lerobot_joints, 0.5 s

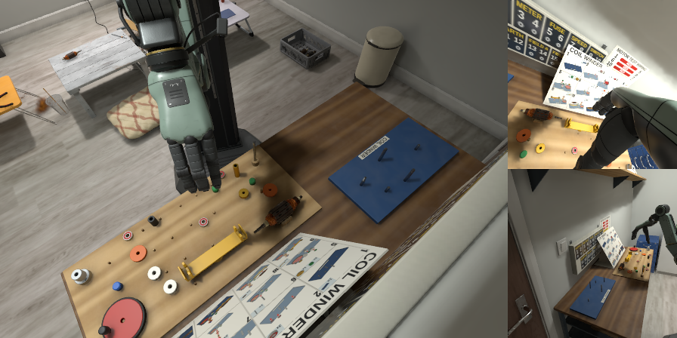R joints 3 24 128 2 -115 -2, 599 -2 249, 0 0 -100, 100 0 0, 115, tips 19 -13 148, 27 125 149, 5 126 150, -16 126 145. Torso joints 697. Base. Camera 930 35 673, -54 9 -84, 23 97 -5
{"j1.pos": 3.1, "j2.pos": 24.0, "j3.pos": 128.3, "j4.pos": 2.1, "j5.pos": -115.2, "j6.pos": -1.6, "grip.pos": 100, "thumb_x.pos": 19.3, "thumb_y.pos": -12.8, "thumb_z.pos": 147.5, "index_x.pos": 27.3, "index_y.pos": 125.1, "index_z.pos": 149.1, "middle_x.pos": 5.1, "middle_y.pos": 125.7, "middle_z.pos": 149.9, "ring_x.pos": -16.3, "ring_y.pos": 126.1, "ring_z.pos": 145.5, "t1.pos": 697.2, "forward.pos": 0.0, "left.pos": 0.0, "turn_left.pos": 0.0}

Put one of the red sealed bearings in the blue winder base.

{"j1.pos": 3.1, "j2.pos": 24.0, "j3.pos": 128.1, "j4.pos": 2.1, "j5.pos": -115.0, "j6.pos": -1.6, "grip.pos": 100, "thumb_x.pos": 19.3, "thumb_y.pos": -12.8, "thumb_z.pos": 147.6, "index_x.pos": 27.3, "index_y.pos": 125.1, "index_z.pos": 149.1, "middle_x.pos": 5.1, "middle_y.pos": 125.7, "middle_z.pos": 149.9, "ring_x.pos": -16.3, "ring_y.pos": 126.1, "ring_z.pos": 145.5, "t1.pos": 697.2, "forward.pos": 29.1, "left.pos": 0.0, "turn_left.pos": 0.0}
